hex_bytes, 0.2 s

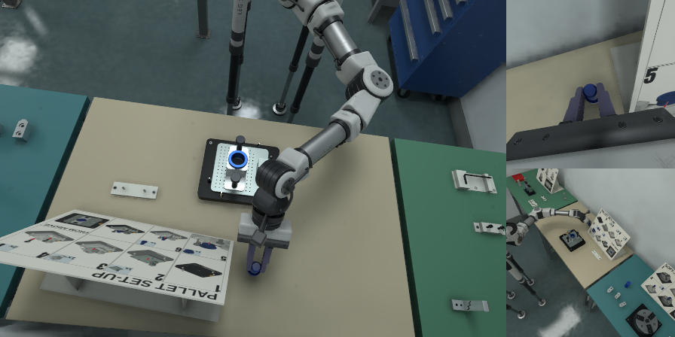R 87 693 75, -9 74 -66, -99 0 13, 22. Base. Camera 777, 10 90 42, 99 -11 0

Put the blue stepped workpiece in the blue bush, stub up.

7C78855D47C87EA843FFF800800800
